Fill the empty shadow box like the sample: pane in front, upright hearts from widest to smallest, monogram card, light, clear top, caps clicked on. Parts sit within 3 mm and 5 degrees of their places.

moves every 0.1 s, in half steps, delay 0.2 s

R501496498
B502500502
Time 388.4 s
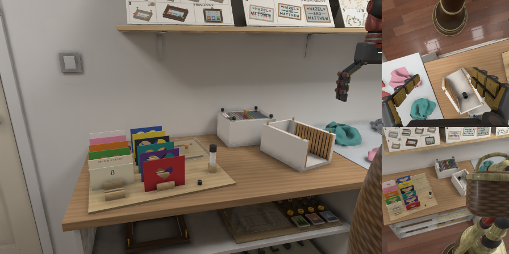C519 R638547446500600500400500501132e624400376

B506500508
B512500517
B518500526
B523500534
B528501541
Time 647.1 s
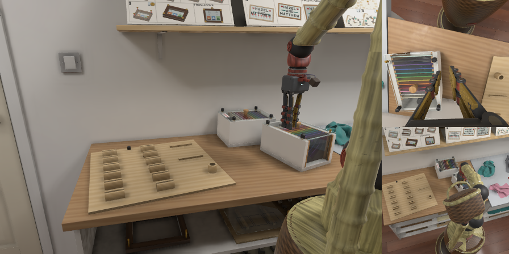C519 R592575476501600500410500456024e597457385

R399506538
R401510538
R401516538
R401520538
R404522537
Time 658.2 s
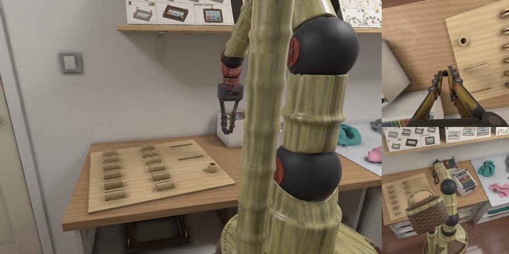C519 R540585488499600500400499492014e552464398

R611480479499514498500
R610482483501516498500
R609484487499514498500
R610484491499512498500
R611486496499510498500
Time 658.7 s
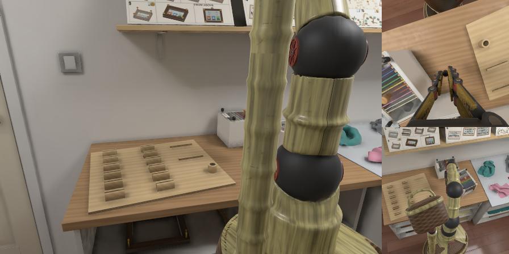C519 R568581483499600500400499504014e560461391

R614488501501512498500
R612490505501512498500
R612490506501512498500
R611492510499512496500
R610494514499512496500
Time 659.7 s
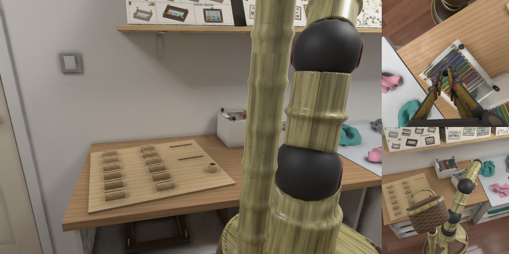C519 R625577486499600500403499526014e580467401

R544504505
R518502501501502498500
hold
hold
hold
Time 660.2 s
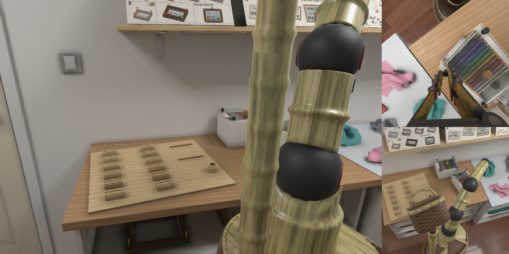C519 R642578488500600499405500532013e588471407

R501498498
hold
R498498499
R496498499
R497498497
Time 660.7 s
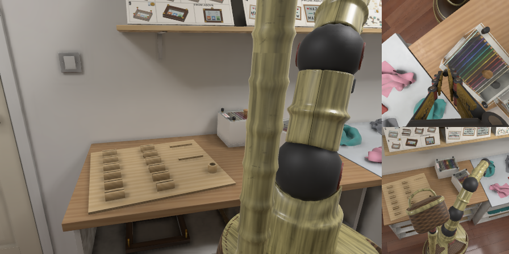C519 R642578488499600500405500532013e588471407

hold
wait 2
R501500498
R501504498
R499508496
R499508496
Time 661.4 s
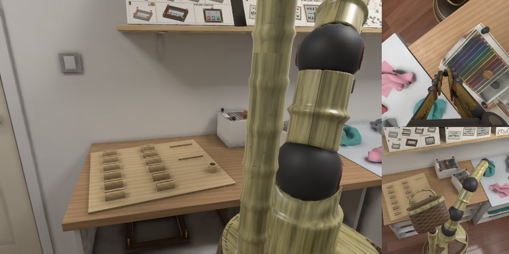C519 R642579488500600500405500532013e588471407

R499506496
R499506498
R499508498
R501508498
R501506498
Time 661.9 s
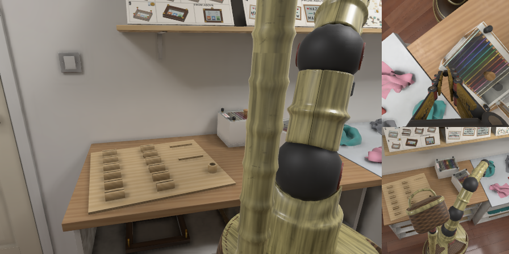C519 R642582488499600499405500532013e589472408

R501510498
R499514498
R501518498
R501522498
R501498498500500500500
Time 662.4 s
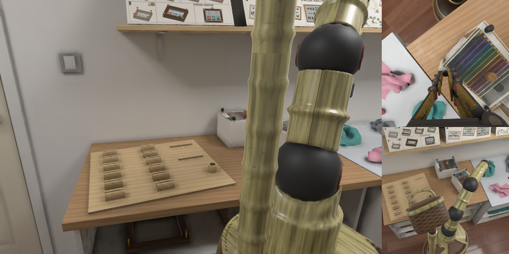C519 R642583488500600500405500532013e589472408

hold
hold
hold
hold
hold
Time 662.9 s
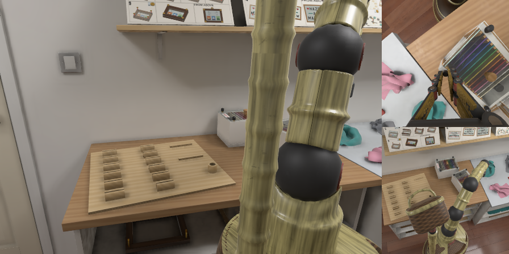C519 R642583488499600499405500532013e589472408

R499494498
R499490498
hold
hold
hold
R499496496
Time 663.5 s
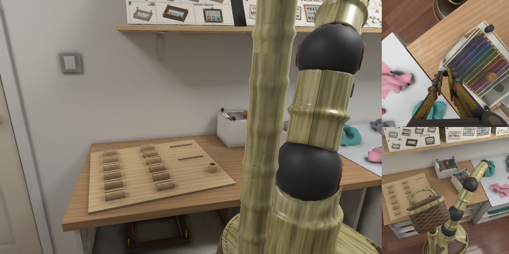C519 R642583488500600500405500532013e589472408

hold
hold
hold
R499496498500500500500
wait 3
R499496498500500500510
hold
hold
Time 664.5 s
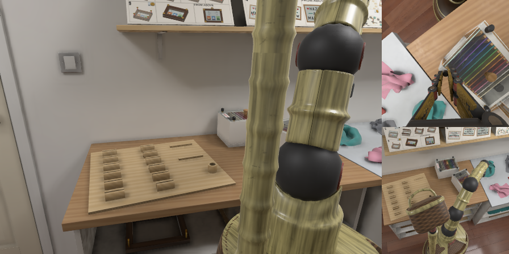C519 R642583488500600500405500532013e589472407

hold
hold
hold
hold
hold
hold
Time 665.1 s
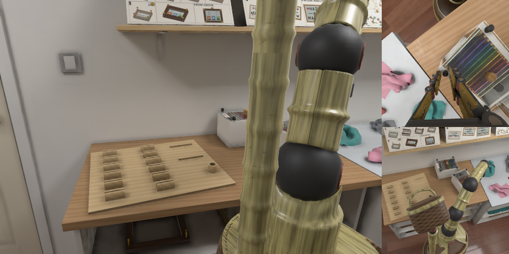C519 R641583488500600500405500532024e589472407

hold
R499496496
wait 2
R499492496500500500526
R501476496
R503458488
R508454461
R514462429
R518462416
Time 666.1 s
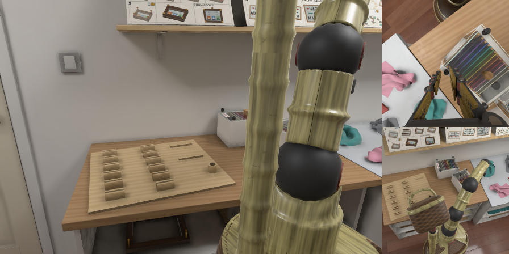C519 R642577487500600500405500532028e588470406

R519456418
R517454426
R515458436
R511468451
R507478467
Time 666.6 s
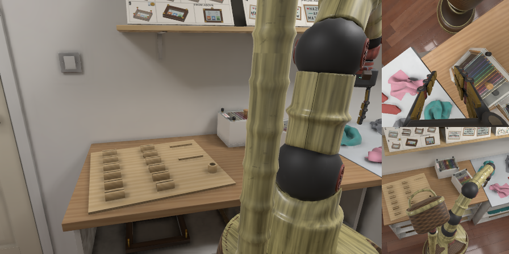C519 R647567467500600501405500532050e584463392

hold
R502494494
hold
hold
hold
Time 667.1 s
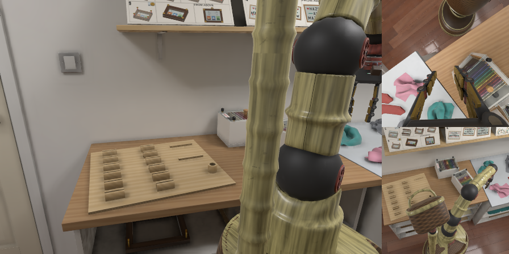C519 R648564461500600500405500532050e582461387

hold
hold
hold
hold
hold
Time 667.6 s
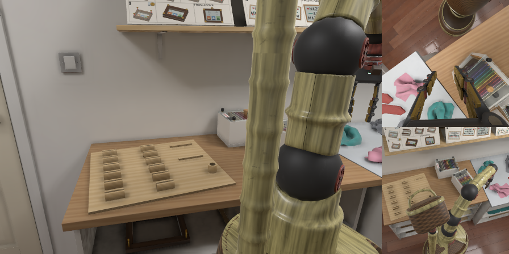C519 R648564461500600500405500532050e582461387

hold
hold
hold
hold
hold
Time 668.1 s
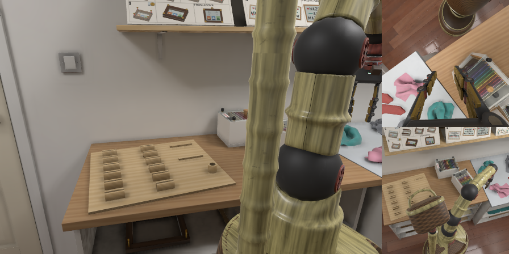C519 R648564461500600500405500532050e582461387

done
